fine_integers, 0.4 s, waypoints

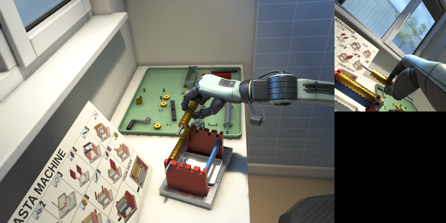R 376 494 189, 54 35 -77, 65 41 64, 7, tips 19 38 148, 21 75 150, 8 54 76, -13 52 67. Base. Camera -211 913 720, 70 -40 -59, -56 -82 -11
37637,49360,18885,12870,23532,8617,710,1946,3848,14847,2077,7544,14973,836,5393,7580,-1340,5184,6737,0,0,0

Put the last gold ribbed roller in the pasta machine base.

32801,54099,15949,12759,21905,10585,0,2459,7232,13506,2662,4380,13608,834,5410,7594,-1339,5193,6740,-1,0,1
